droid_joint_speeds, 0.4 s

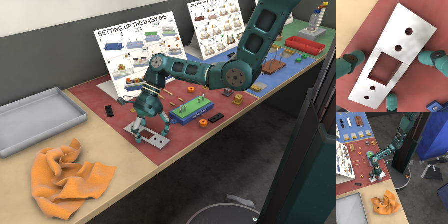R joints 19 6 79 40 -83 90, 417 -39 15, 0 0 -100, -39 -92 0, 89, tips 0 -53 152, 45 26 152, -46 26 152. Torso joints 828. Base. Camera 198 678 656, 17 -79 -59, -97 -23 3

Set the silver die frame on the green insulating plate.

[0.00, -0.01, 0.02, 0.00, 0.00, 0.00, 0.57, 0.000, 0.034, -0.016, -0.029, -0.017, -0.015, 0.027, -0.016, -0.013, 0.000, 0.000, 0.000, 0.000]
